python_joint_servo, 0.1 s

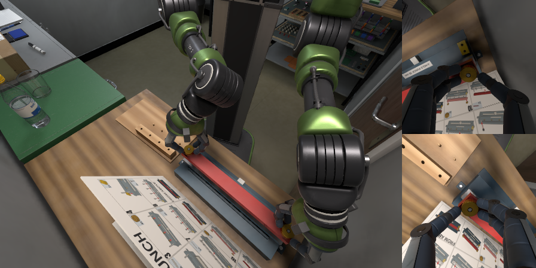R joints -35 9 88 -39 -101 -87, 471 -23 128, -1 2 -100, -45 89 2, 27, tips 0 -22 145, 12 21 147, -12 22 147. L joints 1 13 84 -23 -65 -142, 597 268 129, -3 -2 -100, 81 58 -3, 27, tips 0 24 145, 12 -22 147, -12 -20 147. Torso joints 812. Base. Camera 733 97 604, -55 -17 -82, -33 95 2
right.servo_j([-0.619, 0.160, 1.533, -0.681, -1.764, -1.526])
right.gripper.move(0.027)
right.move_thumb(0.000, -0.022, 0.145)
right.move_index(0.012, 0.021, 0.147)
right.move_middle(-0.012, 0.022, 0.147)
left.servo_j([0.021, 0.219, 1.461, -0.397, -1.132, -2.472])
left.gripper.move(0.027)
left.move_thumb(0.000, 0.024, 0.145)
left.move_index(0.012, -0.022, 0.147)
left.move_middle(-0.012, -0.020, 0.147)
torso.move(0.812)
base.move(0.000, 0.000, 0.000)

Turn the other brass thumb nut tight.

right.servo_j([-0.613, 0.081, 1.633, -0.642, -1.510, -1.873])
right.gripper.move(0.028)
right.move_thumb(0.000, -0.023, 0.145)
right.move_index(0.012, 0.022, 0.147)
left.servo_j([-0.022, 0.287, 1.367, -0.610, -1.376, -1.966])
left.gripper.move(0.029)
left.move_thumb(0.000, 0.023, 0.145)
left.move_index(0.012, -0.023, 0.147)
left.move_middle(-0.012, -0.023, 0.147)
